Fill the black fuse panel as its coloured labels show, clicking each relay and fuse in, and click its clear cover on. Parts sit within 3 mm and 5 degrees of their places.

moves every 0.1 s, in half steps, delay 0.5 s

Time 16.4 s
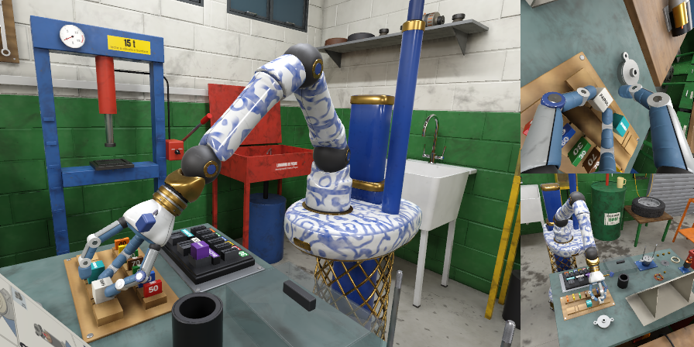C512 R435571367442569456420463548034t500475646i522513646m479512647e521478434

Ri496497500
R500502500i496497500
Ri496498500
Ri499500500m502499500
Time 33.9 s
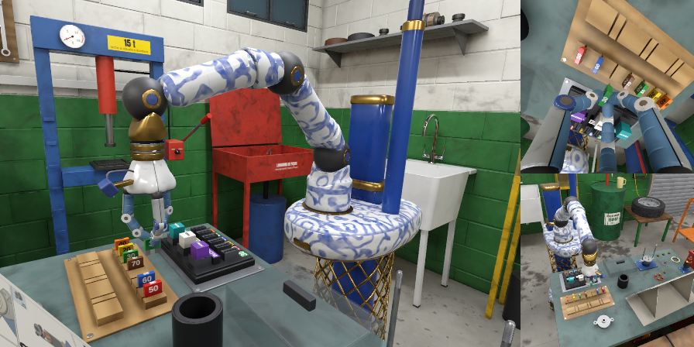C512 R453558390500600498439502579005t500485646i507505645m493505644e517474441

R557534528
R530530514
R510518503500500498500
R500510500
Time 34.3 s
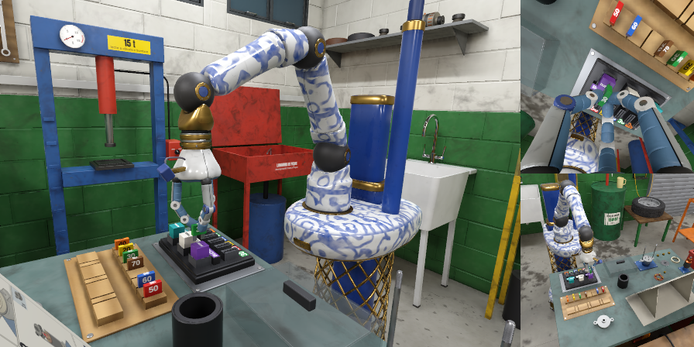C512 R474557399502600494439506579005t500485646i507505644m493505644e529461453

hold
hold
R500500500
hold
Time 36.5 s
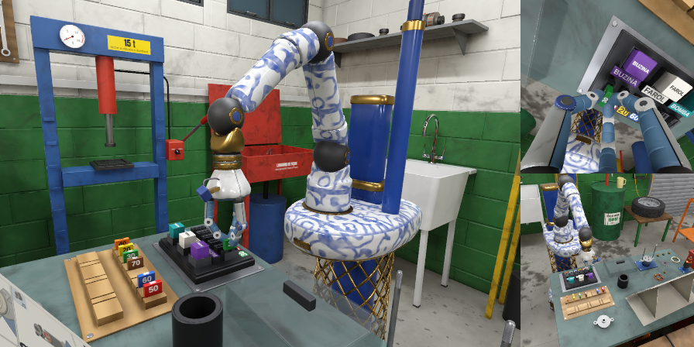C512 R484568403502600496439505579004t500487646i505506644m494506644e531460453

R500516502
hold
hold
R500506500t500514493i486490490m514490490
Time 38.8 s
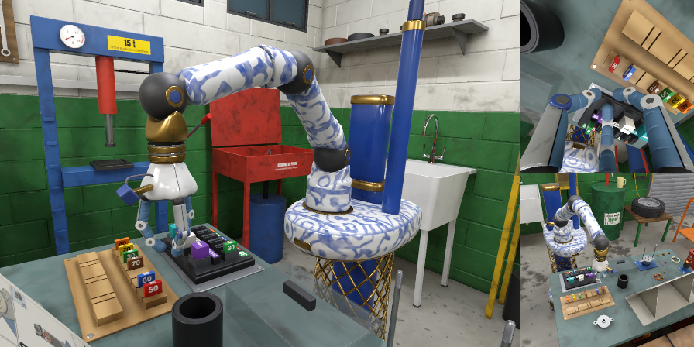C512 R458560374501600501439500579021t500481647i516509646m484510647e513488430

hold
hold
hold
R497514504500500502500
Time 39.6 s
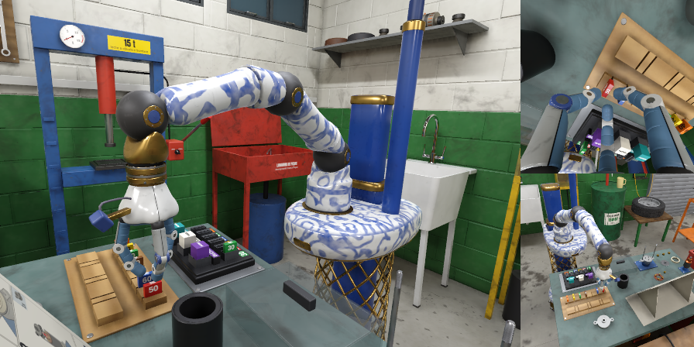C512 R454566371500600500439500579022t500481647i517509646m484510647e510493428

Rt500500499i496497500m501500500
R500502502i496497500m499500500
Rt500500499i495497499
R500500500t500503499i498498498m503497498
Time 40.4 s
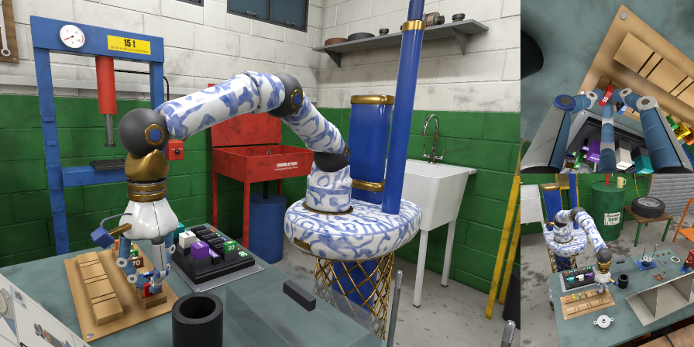C512 R454573372500600500439500579013t500484646i511507647m488508647e510494428

R500480500m507492495
R501458504i492491494m506492495
R512436520m506491495
R524426535498500498500i490492493m510492493
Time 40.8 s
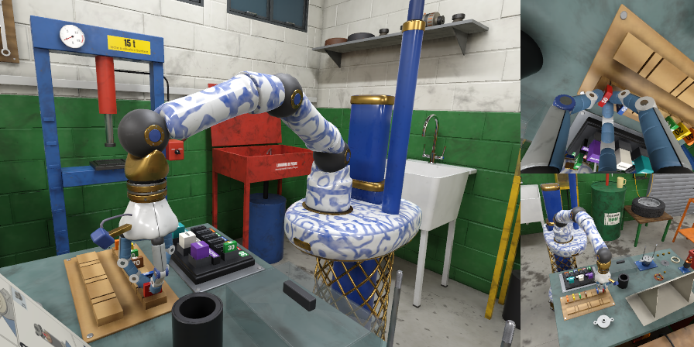C512 R454573371500600500439500579005t500486646i507506645m494506645e510494428

R539436560496500497500
R550456579494500497500
R559476590493500495500
R562490595495500495500
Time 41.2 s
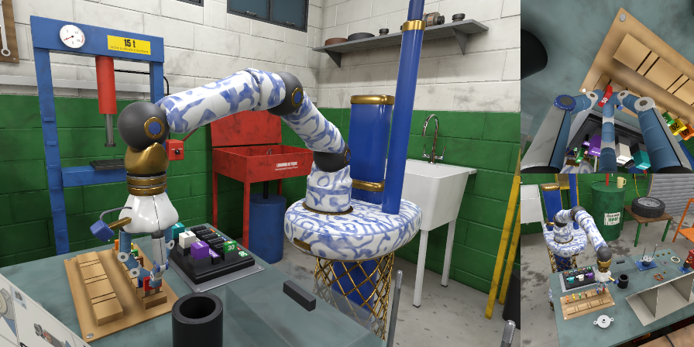C512 R454568372499600500439500579005t500486646i507506645m494506644e512489430

R560502595497500496500
R559512590497500496500
R549526575
R535534553
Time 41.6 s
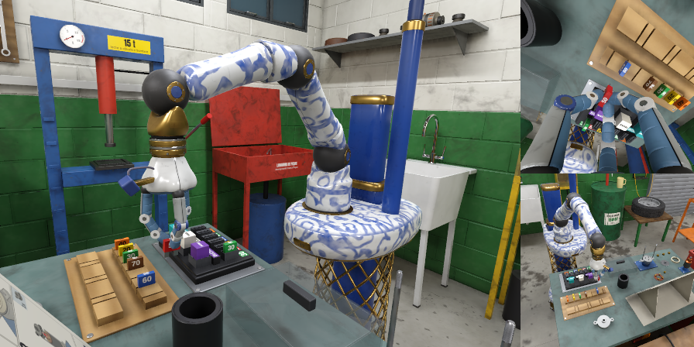C512 R463556385500600496439503579005t500486646i507506645m494506644e521470443

R520530529
R507518511
R500508502
R500504498
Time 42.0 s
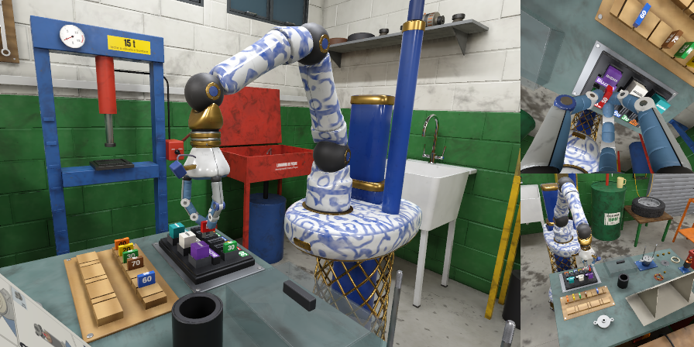C512 R476557404503600492439508579005t500486646i507506645m494506644e530459457

R500502500
hold
R500500500
hold
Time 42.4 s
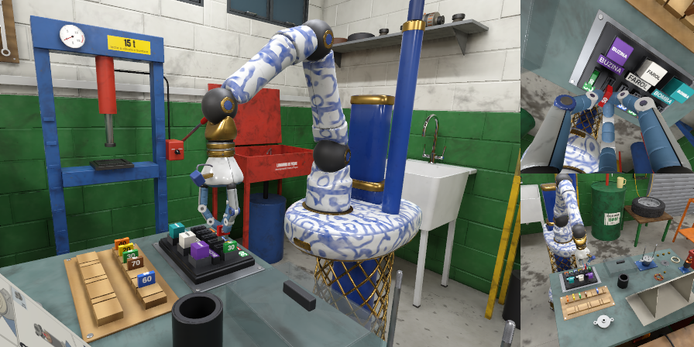C512 R479563409503600492439508579005t500486646i507506645m494506644e531458458

R500502500
R498508500
R498514500500500498500
R500516500
R500512500
R500510502
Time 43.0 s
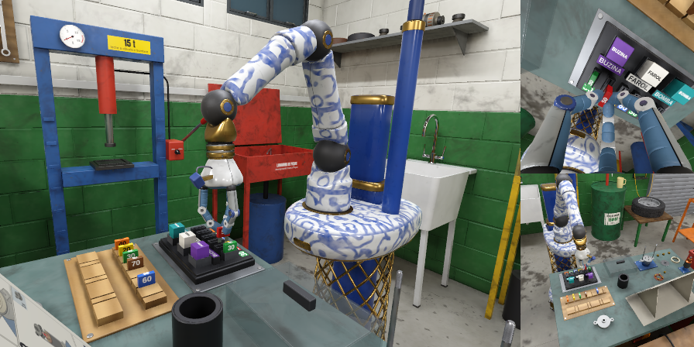C512 R479563409503600493439508579005t500486646i507506645m494506644e531459458

R500508502
R500504500
hold
hold
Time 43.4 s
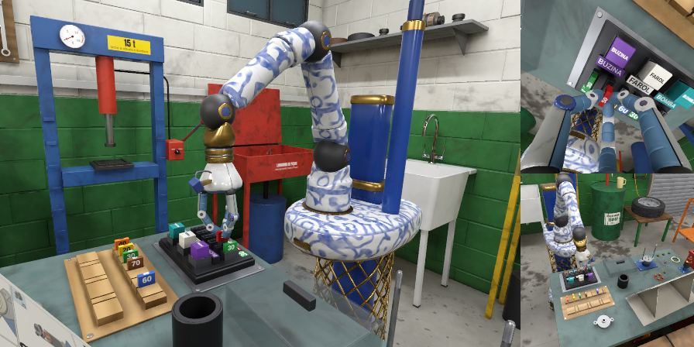C512 R479566409504600493439508579005t500486646i507506645m494506644e529460456

hold
R500506500503500504500t500519489i482487486m517487486
R500512498509500507500t500527483i474482476m526482476
R500518498i473482476
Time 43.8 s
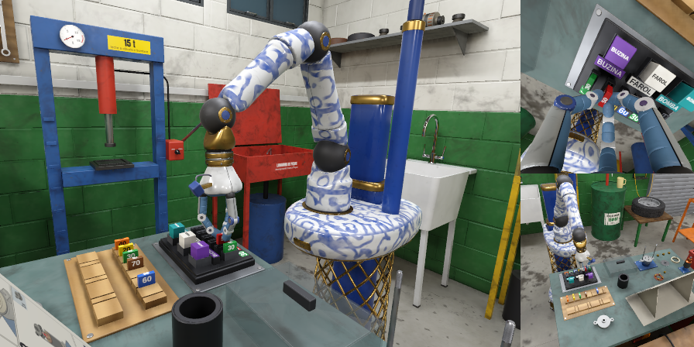C512 R479567409504600493439508579005t500486646i506506644m494506644e529460456

R500520498t500527483i474482476m526482476
R500522500t500526483
R500524500
R500520500
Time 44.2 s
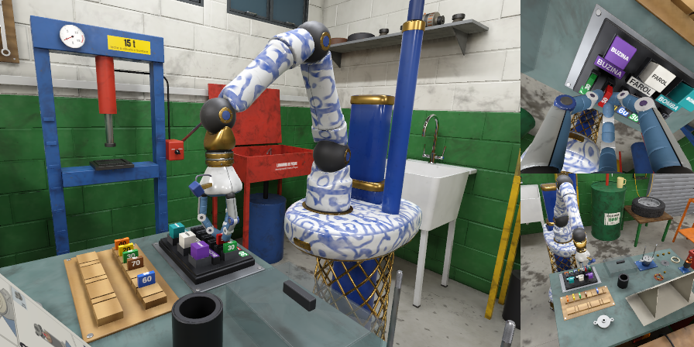C512 R479567409502600494439506579004t500486646i506506644m495506644e530460455

Ri474482476
R500516500502500500500
hold
hold
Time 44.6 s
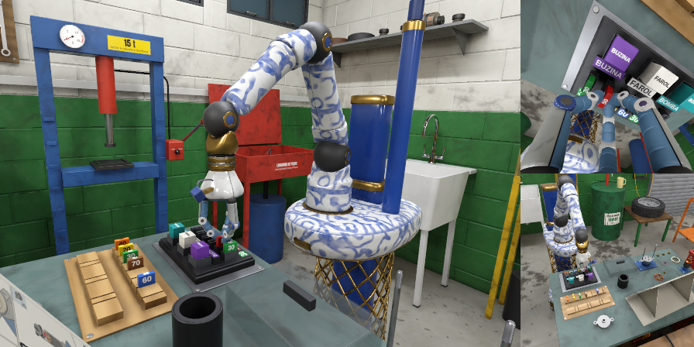C512 R479570409501600496439504579003t500487645i505506644m495506643e529461454

R500506500500500500500t500520488i479486483m520486483
R500498500t500507497i492495496m508495496
R500494500t500499500i501500500m499500500
R500490500t500499500
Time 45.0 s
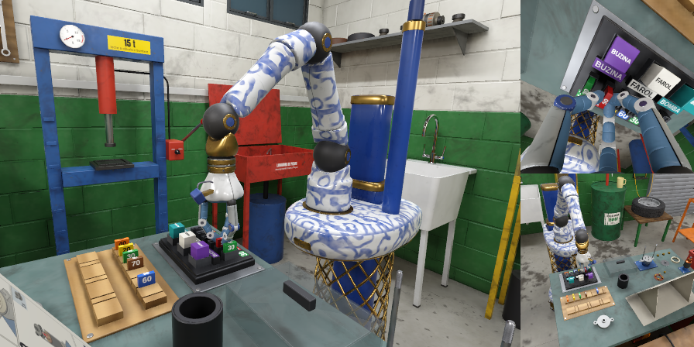C512 R479570409501600496439503579003t500487645i505506644m495506643e529461453

R498476498t500499499i501500499m499500499
R490458497t500502499i498499499m501499499
R458454496t500499499i501501499m499501499
R424460494t500497500i506502501m494502501
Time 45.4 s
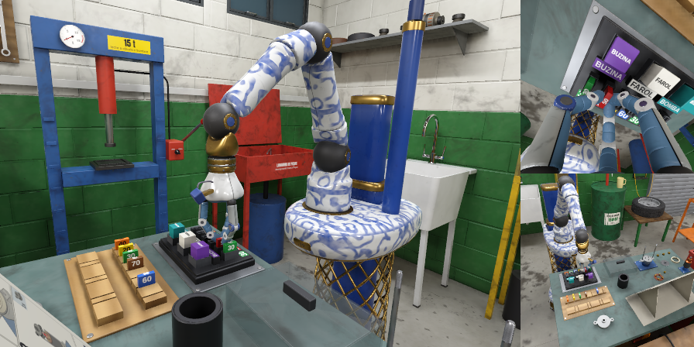C512 R479569409501600496439503579005t500486646i506507645m495507644e529461454

R400474491502500500500t500496501i507503502m493503502
R392486490504500501500i507502502m493502502
R388496489m495501502
R388502489502500502500t500499501i503500501
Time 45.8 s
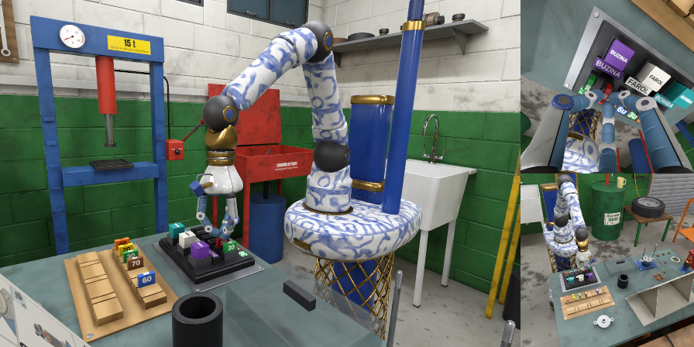C512 R477563408501600496439503579007t500486645i507507644m493507644e530460455

R388508489502500502500
R392514490
R410530492m499500500
R438540496500500502500
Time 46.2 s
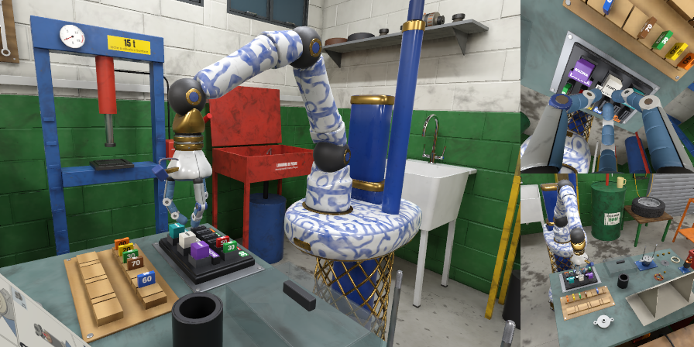C512 R457558407501600498439502579018t500482646i514509646m486509645e517468449

R468532496
R488518498
R500508500
R502504500
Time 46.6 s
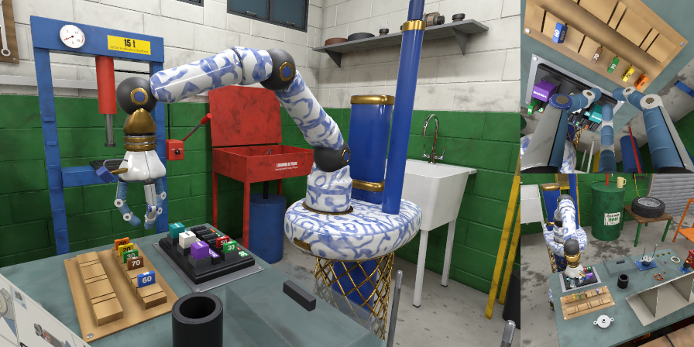C512 R434560406501600500439501579021t500481647i516509647m484509646e501485444

R500502498
hold
hold
hold
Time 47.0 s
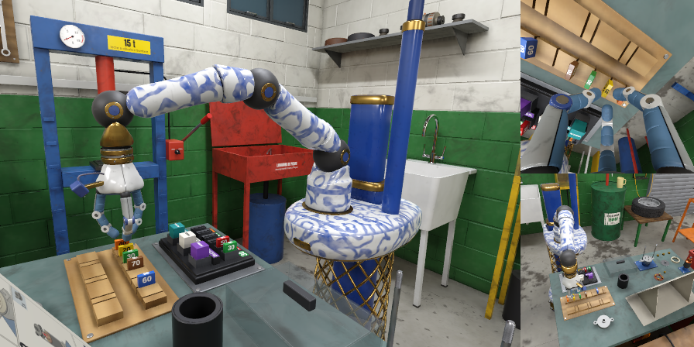C512 R427566405500600500439500579022t500481647i516509647m484509646e498490443

R499512506
R499526510t500503500i498499500m502499500
R499530508t500505500i496498500m504498500
R499526504t500505500i496497500
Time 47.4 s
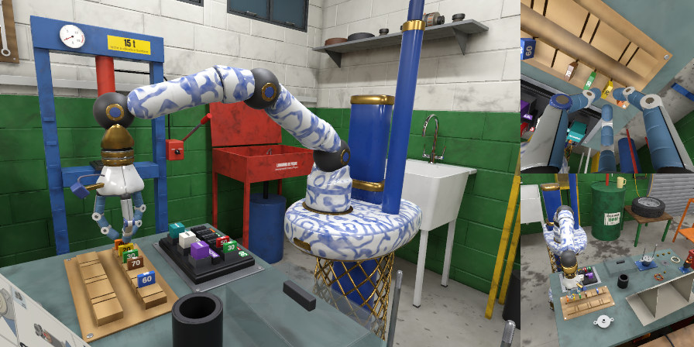C512 R427566405500600500439500579022t500481647i516509647m484509646e498490443

R500516502t500505500i496497500m504498500
Rt500501500i499500500m500499500
R500502500t500506497i495497497m505496497
Rt500510495i490493494m510493494
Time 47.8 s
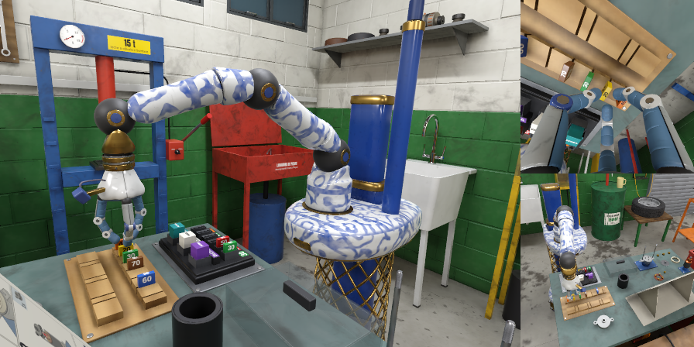C512 R427571406500600500439500579018t500483647i515509647m485509646e497490443

Rt500513493i487491491m513491492
hold
Rt500513493i492491494m507492495
Rt500512494i494491495
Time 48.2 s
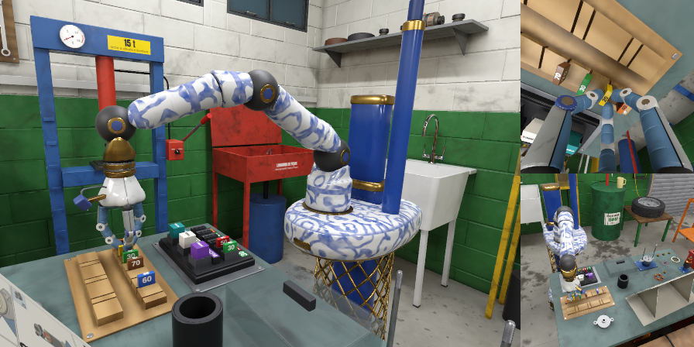C512 R427573407500600500439500579013t500485647i512508647m488508646e497491443

Rm506491496
hold
R500488500i495490495
R500468500
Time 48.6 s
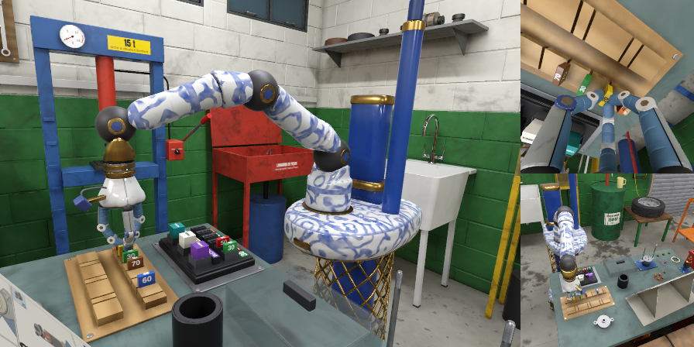C512 R427573407500600500439500579006t500487646i507506644m493506644e497491443

R514446502t500513494i495490496m505490495
R535428507
R563430512498500498500
R588448520494500497500t500514493i496490496m504491496
R604470524495500495500
R614486525495500495500
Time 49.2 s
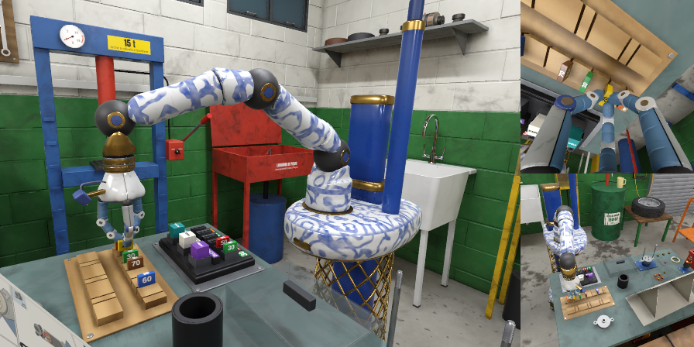C512 R428567407500600500439500579006t500486647i507506644m493506645e499488444

R614500523495500495500
R614508523495500495500t500515492i497490496m503490496
R600518521
R579532516
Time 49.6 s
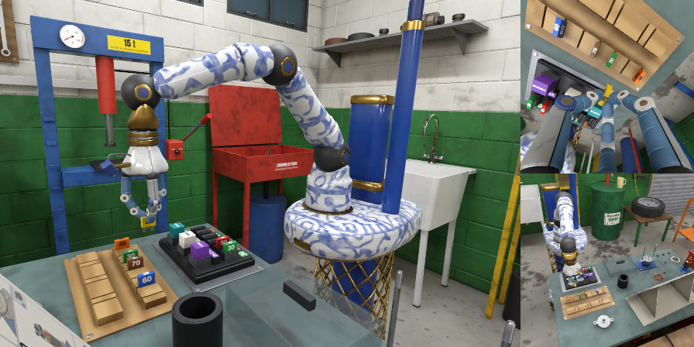C512 R445556410501600497439503579006t500486647i507505645m493505645e513471450

R551534511i498490497m502490496
R524524505
R506512501
R500506500
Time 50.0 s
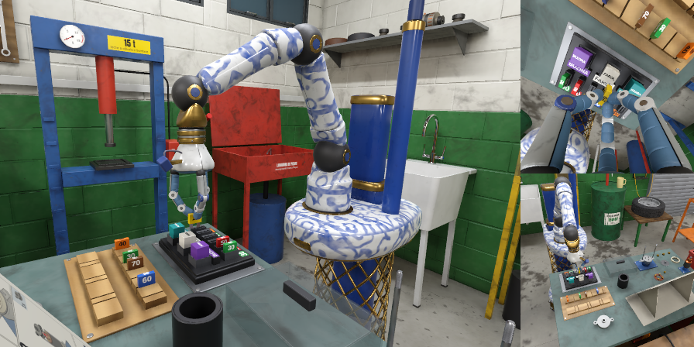C512 R468557414502600493439507579006t500486647i507505645m493505645e527459459

R498504500
hold
Rt500513493i490493493m510494493
hold
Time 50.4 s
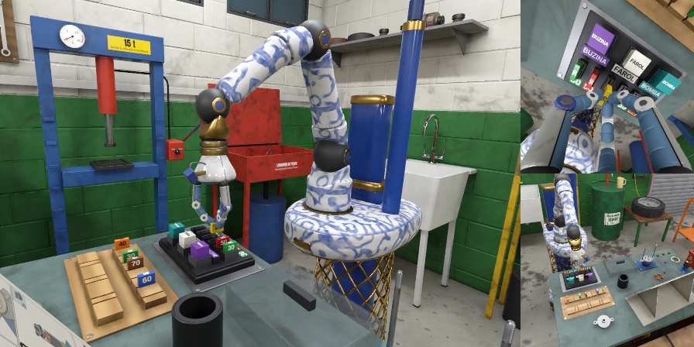C512 R475563415503600493439507579006t500486647i507505645m492505645e529458460

hold
R498504502498500502500i492492494m507492495
R498508502
R498510502498500502500
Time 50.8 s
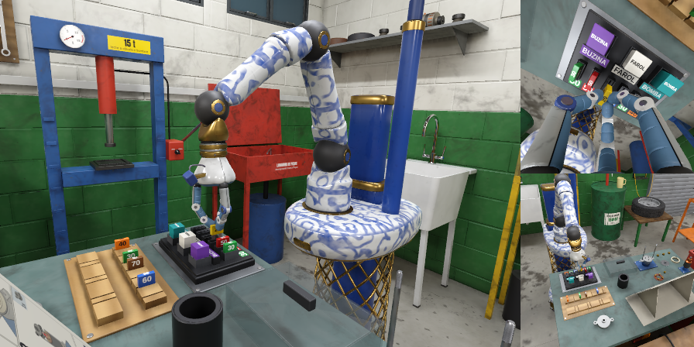C512 R475563415503600493439508579005t500486647i507505645m493505644e529458459

R500510500i491492494m508493495
R500510500
R500508500
hold
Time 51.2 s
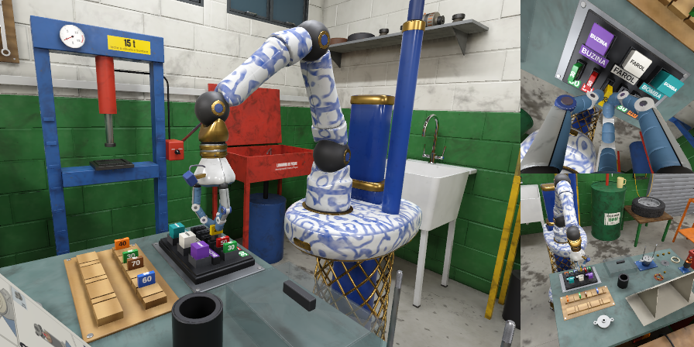C512 R474564415503600492439508579005t500486647i506506644m494506644e529458459

hold
R500500500
R500496500
R500492500
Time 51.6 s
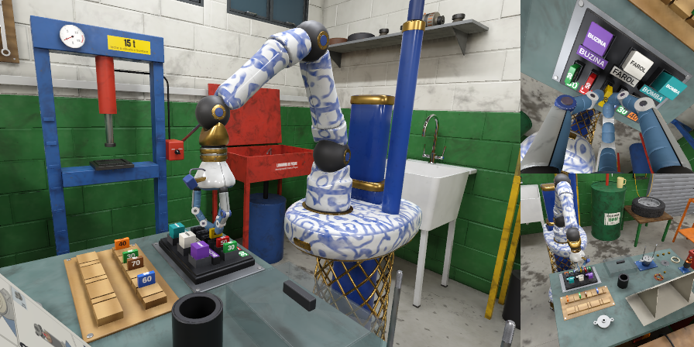C512 R474566415502600491439508579005t500486646i506506644m494506644e528459459

R500488500
R500490500
R500494500
R500496500
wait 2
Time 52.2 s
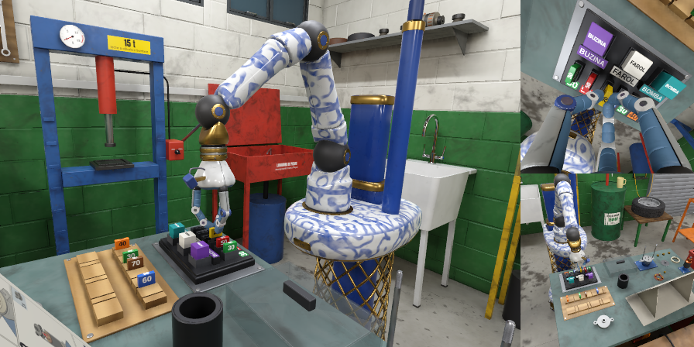C512 R474565415502600492439508579005t500486646i506506644m494506644e529458460

hold
R502502500
R502504498
R502508498
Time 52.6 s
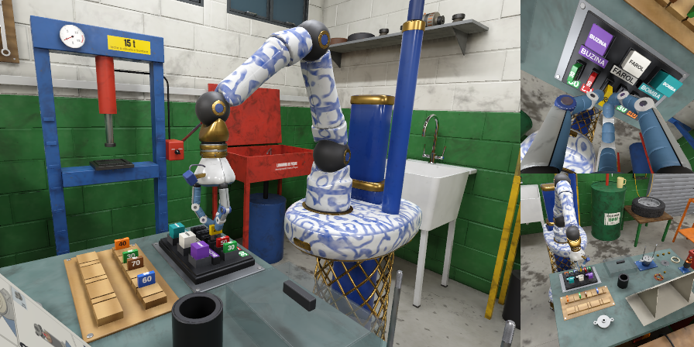C512 R474564415502600492439508579005t500486646i506506644m494506644e529458460

R500510500
R500510500
R500508500
hold
hold
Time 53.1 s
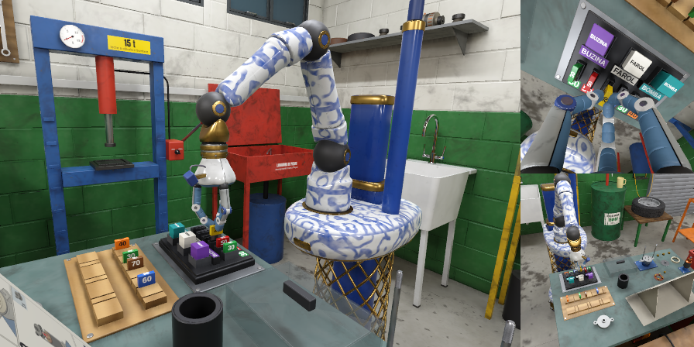C512 R475564415502600492439508579005t500486646i506506644m494506644e529458459

hold
R500506500505502505500t500519489i483488486m516488487
R502510498509502507500t500527482i475483476m525483477
R502516498507500505500t500528482i474482476m525483477
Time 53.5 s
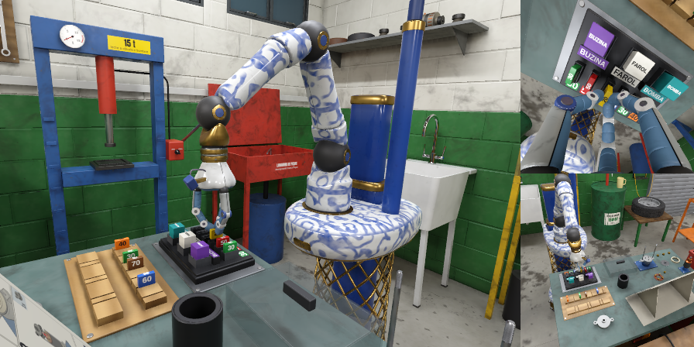C512 R474566415502600492439508579005t500486646i506506644m494506644e529459459

R500520500
R498522500
R500522500
R500522500t500526483
hold
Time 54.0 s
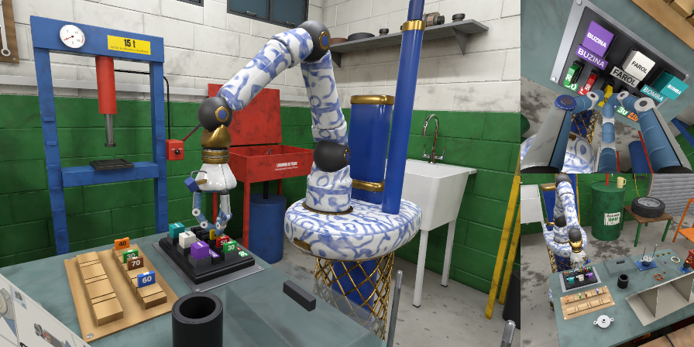C512 R475567415499600495439503579003t500487646i505506643m495506643e529459457

hold
R500506500t500514493i486490490m513490491
R500498500t500500501i499500500m501500500
R500494500t500499500i501500500m499500500
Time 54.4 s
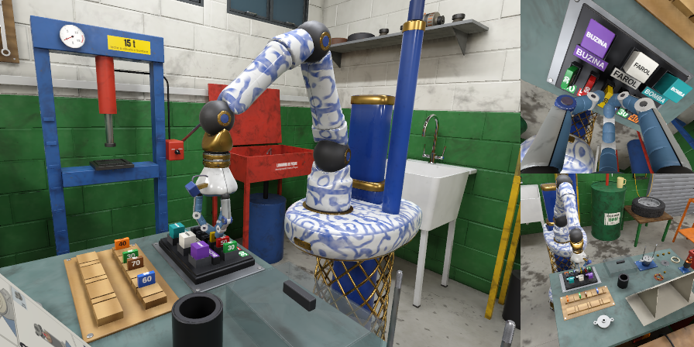C512 R475569415499600496439503579003t500488645i505507643m495507643e529460456

R500492500t500499499i501501499m499501499
R500478498i500500499m500500499
R497464494t500502499i498499499m502499499
R483458474t500498500i504501500m497501500
